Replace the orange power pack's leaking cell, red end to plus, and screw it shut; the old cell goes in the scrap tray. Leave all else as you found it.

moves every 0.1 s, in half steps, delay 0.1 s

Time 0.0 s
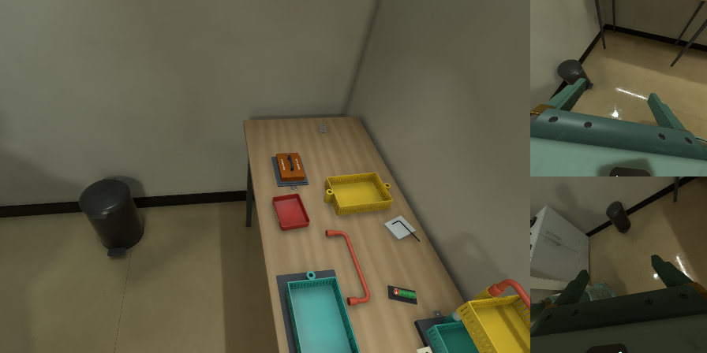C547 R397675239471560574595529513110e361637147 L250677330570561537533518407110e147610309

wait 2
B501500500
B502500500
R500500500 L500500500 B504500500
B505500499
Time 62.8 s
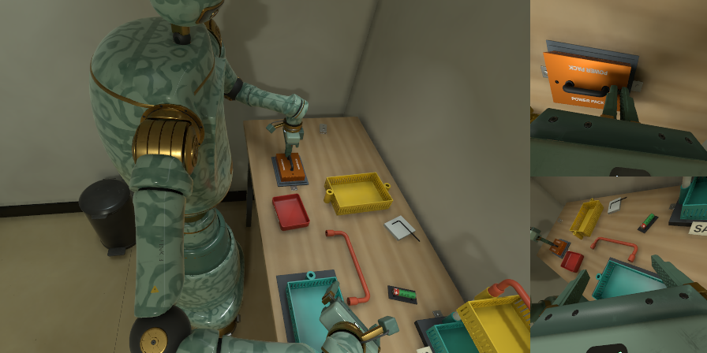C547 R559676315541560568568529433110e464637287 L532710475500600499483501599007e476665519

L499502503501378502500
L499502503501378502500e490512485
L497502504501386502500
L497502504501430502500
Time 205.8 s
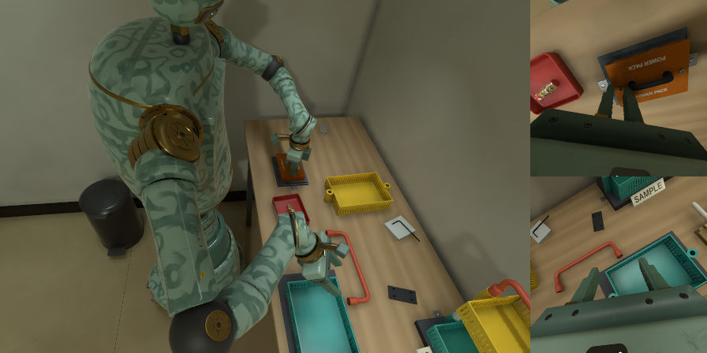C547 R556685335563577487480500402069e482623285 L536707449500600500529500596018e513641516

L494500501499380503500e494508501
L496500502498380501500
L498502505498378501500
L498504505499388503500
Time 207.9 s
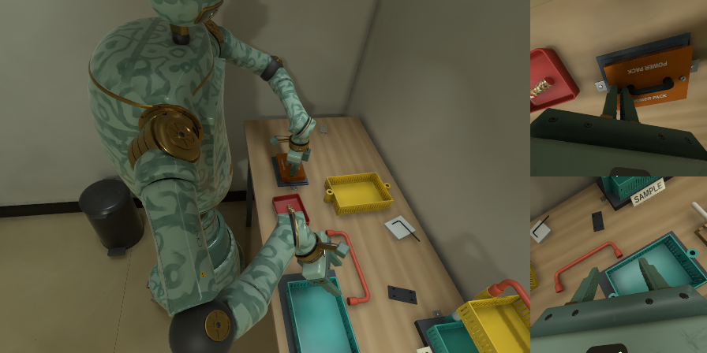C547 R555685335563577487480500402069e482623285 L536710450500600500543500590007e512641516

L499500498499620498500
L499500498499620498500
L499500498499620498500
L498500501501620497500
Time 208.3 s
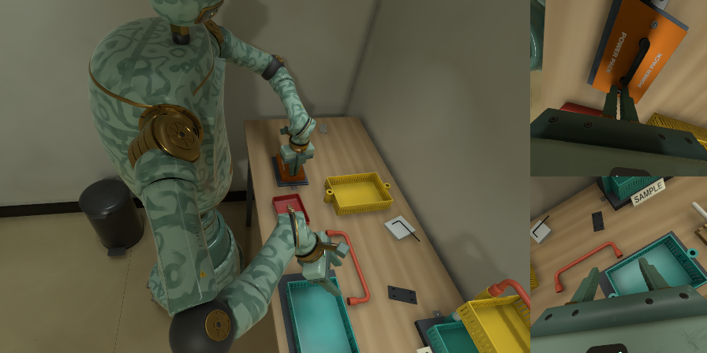C547 R556685335563577487480500402069e482623285 L536710450500600500598500522007e513640516

L498500501501620497500
L498500501501622497500
L500500500499622498500
L500500500501620497500
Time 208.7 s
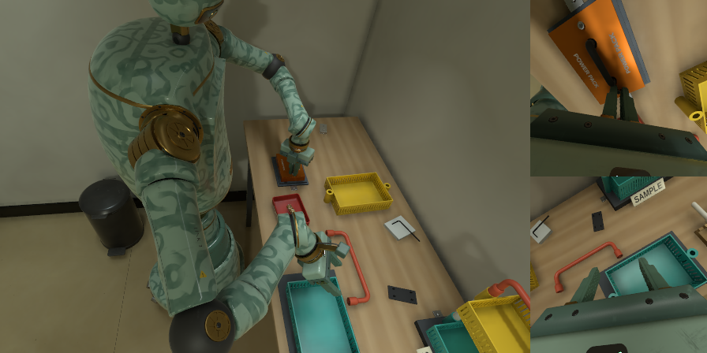C547 R556685335563577487480500402069e482623285 L536710450500600500578500438008e513639516

L501500502501618497500
L500502500499620498500
L500502500499620498500
L500502500501622497500e500504500
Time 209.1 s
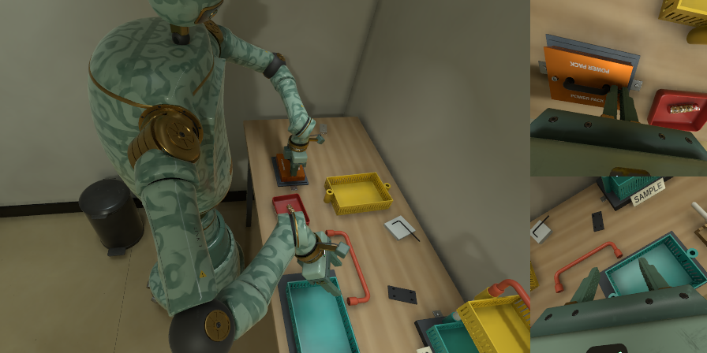C547 R556685335563577487480500402069e482623285 L536710450500600500501500400007e514638516

L500502500501620497500
L500502500499620498500
L500502500499618498500
L500502500501620497500
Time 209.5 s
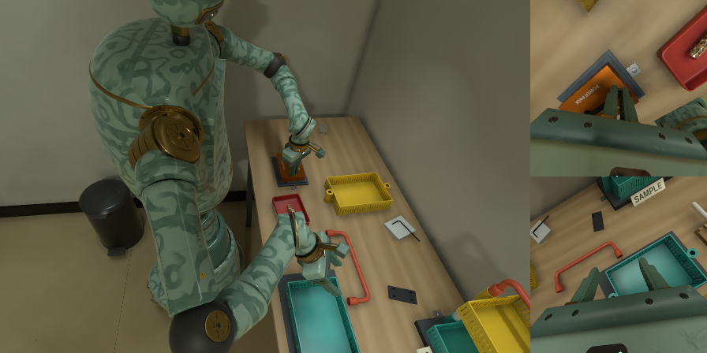C547 R556685335563577487480500402069e482623285 L536710450500600500422500438007e514638516

L500502500502612499500
L499502498500570500500
hold
L499502498500504500500
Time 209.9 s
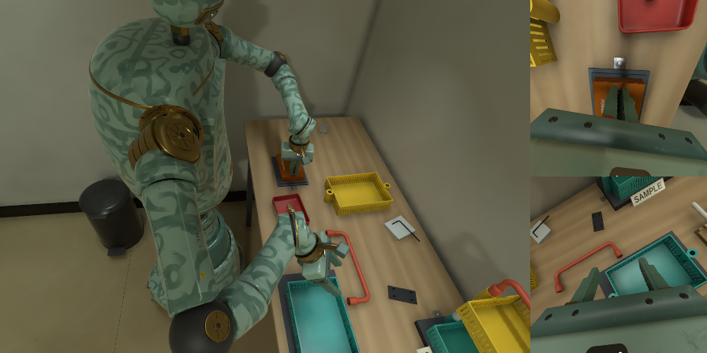C547 R556685335563577487480500402069e482623285 L536710450500600500400500507007e515637516

hold
L499502498500498500511
hold
hold
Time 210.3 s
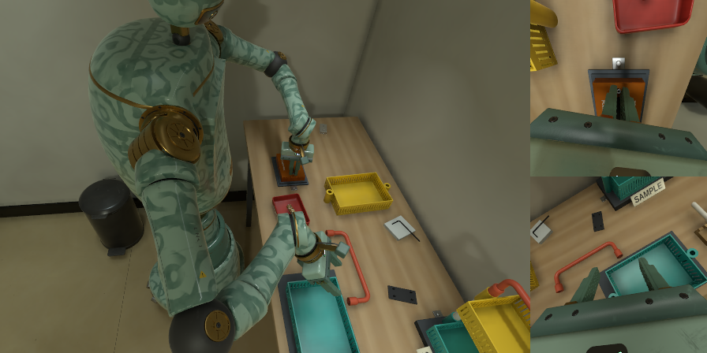C547 R555685335563577487480500402069e482623285 L536710450500600500400500509018e515637516

hold
L500498500500492500500
L499494498500450500500
L500492496498406501500
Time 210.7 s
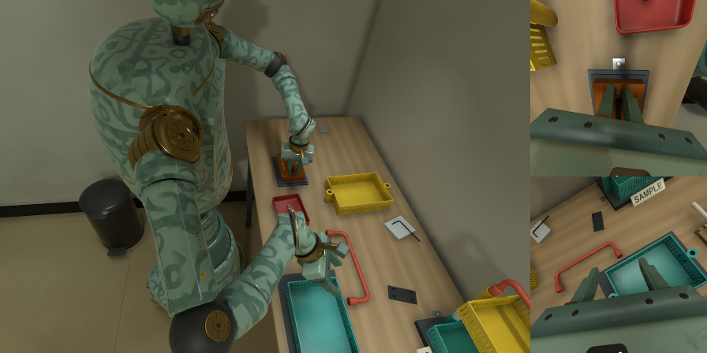C547 R556685335563577487480500402069e482623285 L536710450500600500400500506018e515637516

L500490496498384501500
L499492498499380503500
L500492500499380503500
L500494500501380502500
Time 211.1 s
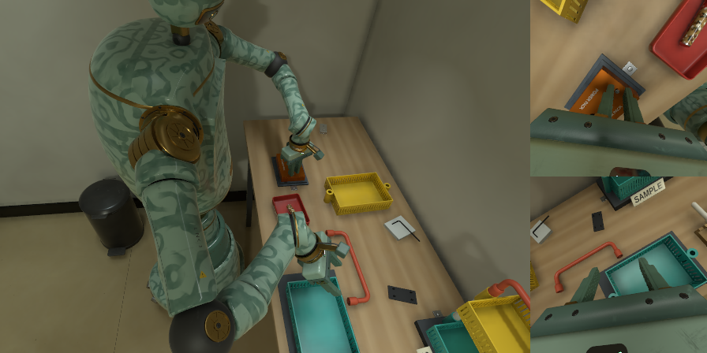C547 R556685335563577487480500402069e482623285 L536708449500600500425500434018e515637516

L498496501501380502500
L497500499499378503500
L498500501498380501500e494508501
L500500500500380500500
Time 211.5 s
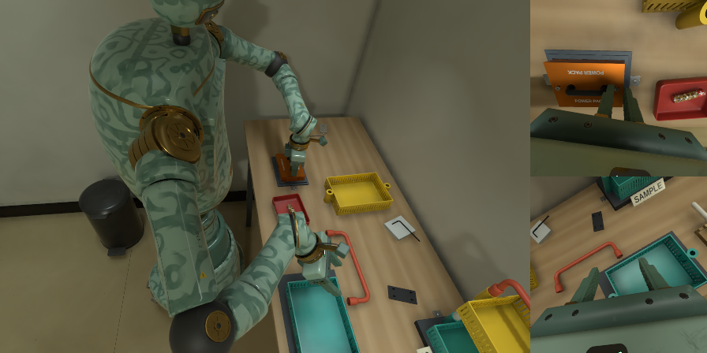C547 R556685335563577487480500402069e482623285 L536708449500600500504500400018e515637516

L500500500501382502500
L500500500499380503500
L498498501499380503500
L498498501501380502500
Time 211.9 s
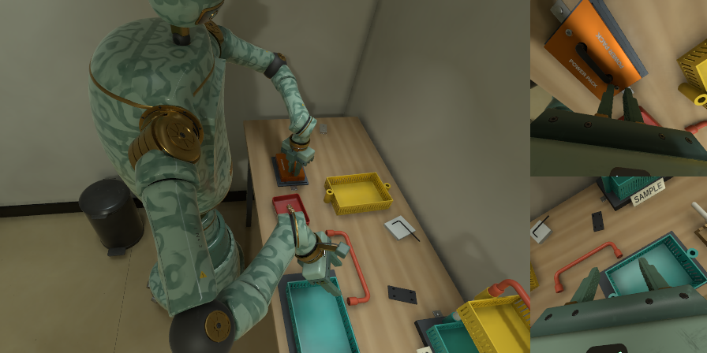C547 R556685335563577487480500402069e482623285 L536708449500600500581500441018e515638516

L500500500501380502500
L500500500498380501500
L498500501498382501500
L498498501499380503500
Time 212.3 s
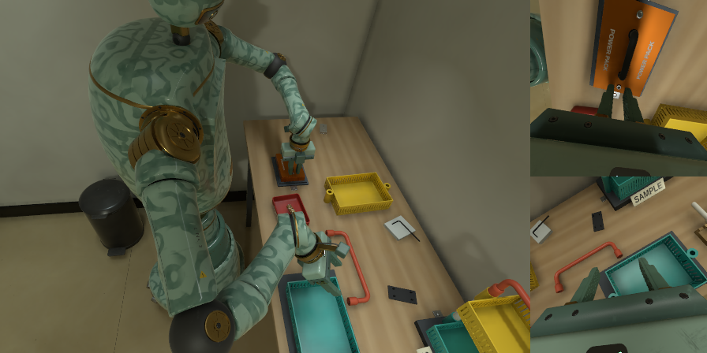C547 R556685335563577487480500402069e482623285 L536708449500600500596500527018e514638516

L499498498499382503500
L499500498501380502500
L500500500501380502500e495508498
L500500500499378503500
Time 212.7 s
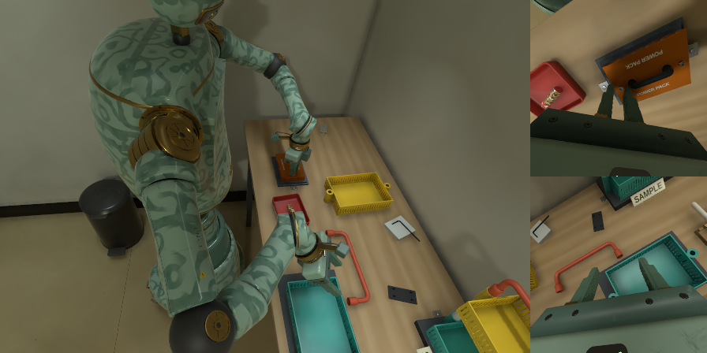C547 R556685335563577487480500402069e482623285 L536708449500600500540500592018e514639516

L498500501498378501500
L499500503500380500500
L500500504501380502500
L498502505499388503500
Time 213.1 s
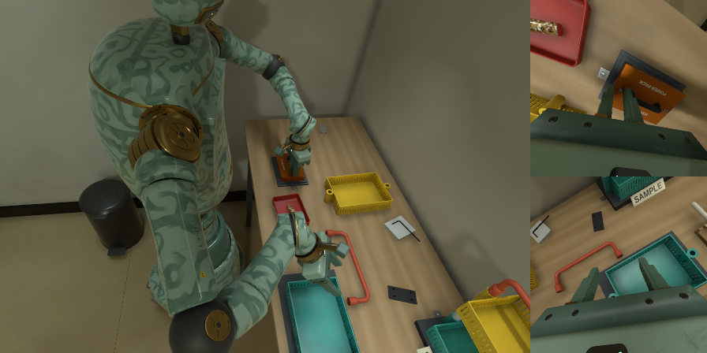C547 R556685335563577487480500402069e482623285 L536708449501600500452500588017e513640516

L494510505498430501500
L496512502500474500500
L500510500500496500500
L500504500500500500483
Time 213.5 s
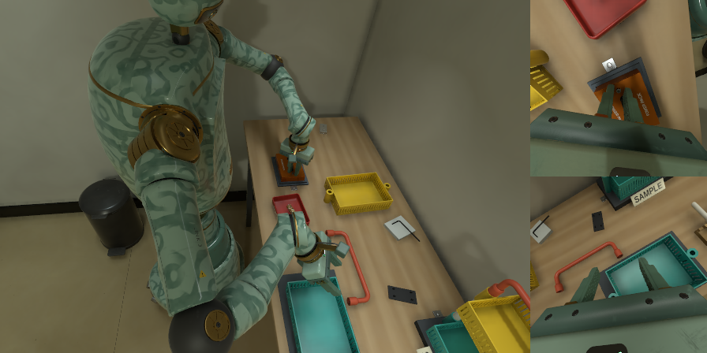C547 R555685335563577487480500402069e482623285 L536709450500600500414500551018e512641516

hold
hold
hold
L500498500500508500500
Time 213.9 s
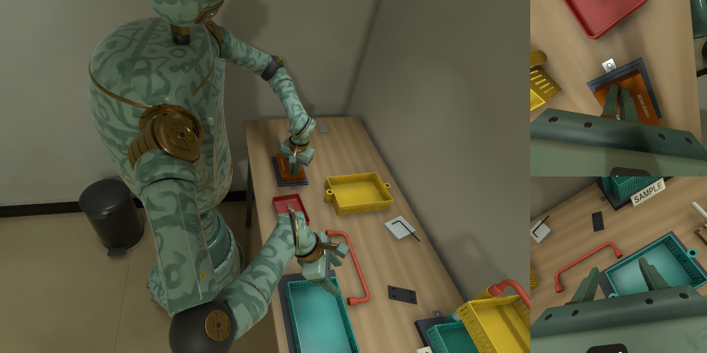C547 R556685335563577487480500402069e482623285 L536710450500600500414500551008e512641516

L500498500500550500500
L500498500501596497500
L500498500501616497500
L501498502501618497500
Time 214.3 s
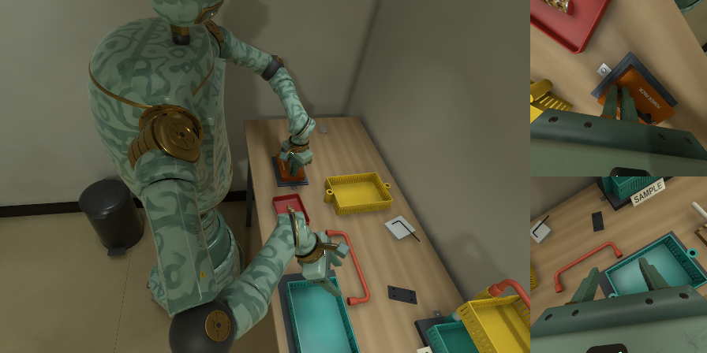C547 R556685335563577487480500402069e482623285 L536710449500600500447500585008e512641516

L500498500500620500500
L500498500501620497500
L500498500501622497500
L500498500501620497500
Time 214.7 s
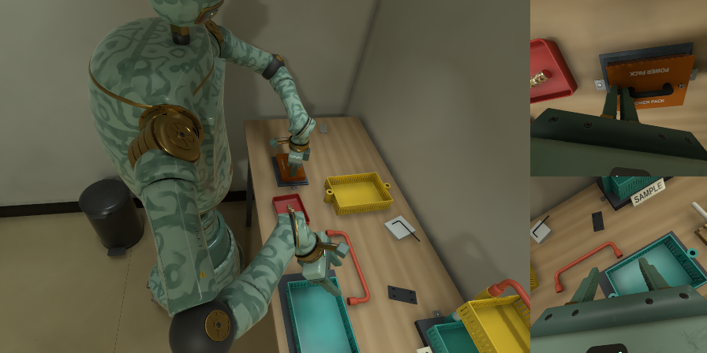C547 R556685335563577487480500402069e482623285 L535710450500600500532500595007e513640516

L502498499501624497500
L501500497499624498500
L499500498499620498500
L499500498499618498500
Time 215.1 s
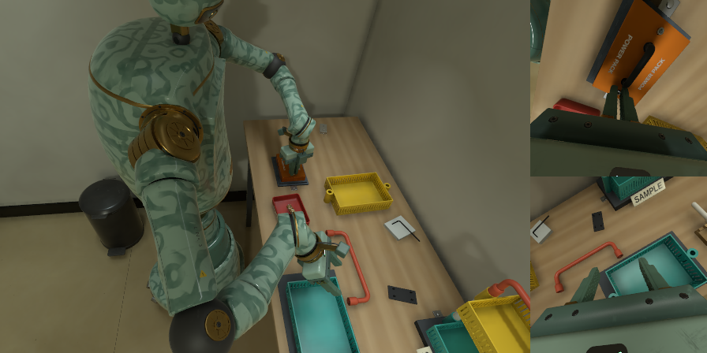C547 R556685335563577487480500402069e482623285 L536710450501600500595499533007e514639516

L498500496500620500500
L496500497500620500500
L496500497499620498500
L496500497499620498500
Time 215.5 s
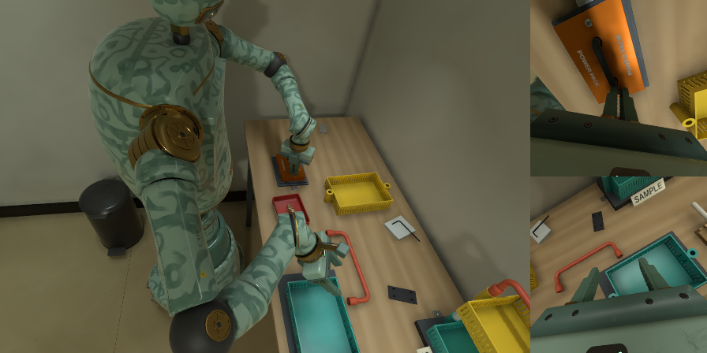C547 R556685335563577487480500402069e482623285 L536710450500600500585500447007e515638516

L497502499499620498500
L497502499499620498500
L497502499499620498500
L498502501502622499500
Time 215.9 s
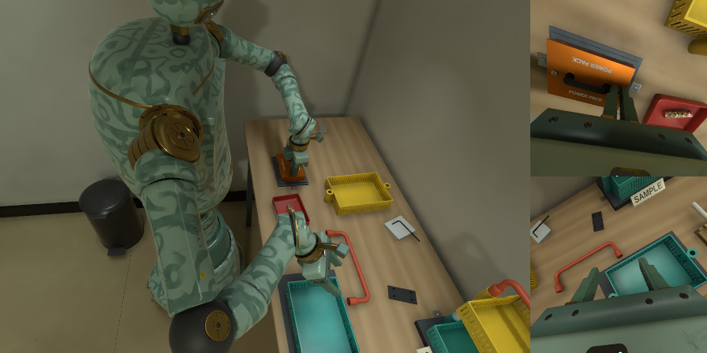C547 R556685335563577487480500402069e482623285 L536710450501600500512500401007e515637516

L498502501502620499500
L498502501502618499500
L498502501499618498500
L498502501499620498500
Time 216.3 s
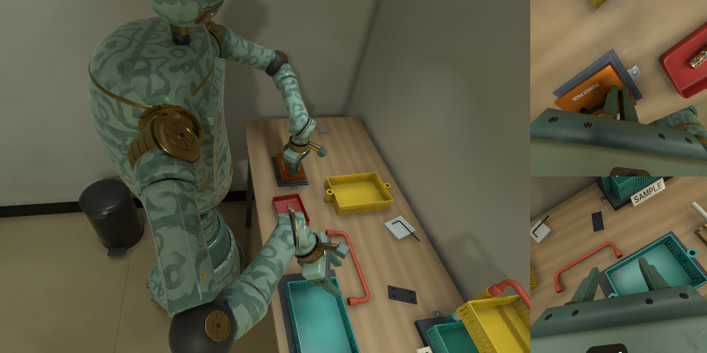C547 R556685335563577487480500402069e482623285 L536710449500600500430500429007e516636516

L499502503502622499500
L499502503502612499500
L499502503500570500500
hold
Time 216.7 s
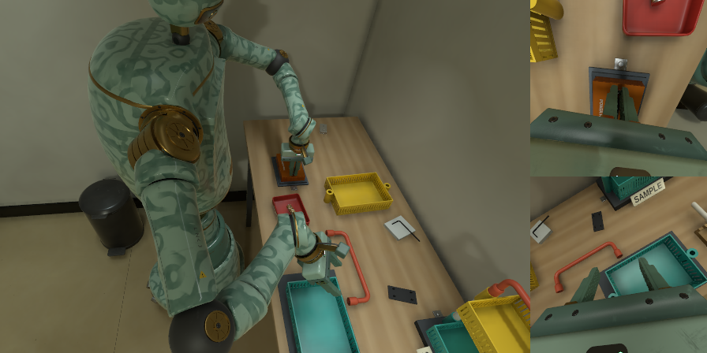C547 R555685335563577487480500402069e482623285 L536710449500600500400500504007e516635516

L499502503500504500500
hold
hold
L499502503500498500511
